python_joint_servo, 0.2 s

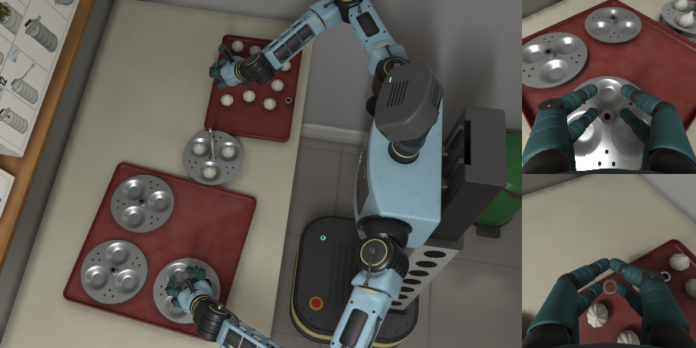R joints 87 70 -107 114 -147 68 3, 546 -373 830, 61 -35 -71, -50 -87 0, 0, tips 19 -5 131, 19 7 131, -19 18 131, -19 -14 131. L joints 58 78 -78 104 -67 32 -136, 524 266 817, 48 -57 -67, -77 -64 0, 29, tips 19 22 131, 19 -23 131, -19 -23 131, -19 23 131. Torso joints 609. Base. Camera 305 699 2390, 4 -44 -90, -99 -14 3
right.servo_j([1.525, 1.219, -1.871, 1.996, -2.562, 1.186, 0.052])
right.gripper.move(0.000)
right.move_thumb(0.019, -0.005, 0.131)
right.move_index(0.019, 0.007, 0.131)
right.move_middle(-0.019, 0.018, 0.131)
right.move_ring(-0.019, -0.014, 0.131)
left.servo_j([1.017, 1.357, -1.358, 1.808, -1.174, 0.562, -2.366])
left.gripper.move(0.029)
left.move_thumb(0.019, 0.022, 0.131)
left.move_index(0.019, -0.023, 0.131)
left.move_middle(-0.019, -0.023, 0.131)
left.move_ring(-0.019, 0.023, 0.131)
torso.move(0.609)
base.move(0.000, 0.000, 0.000)

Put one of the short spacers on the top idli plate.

right.servo_j([1.637, 1.255, -1.796, 2.069, -2.385, 1.094, -0.282])
right.move_thumb(0.019, -0.002, 0.130)
right.move_index(0.019, 0.003, 0.129)
right.move_middle(-0.019, 0.012, 0.129)
right.move_ring(-0.019, -0.009, 0.129)
left.servo_j([1.017, 1.356, -1.358, 1.808, -1.175, 0.562, -2.365])
left.move_index(0.019, -0.022, 0.131)
left.move_middle(-0.019, -0.022, 0.131)
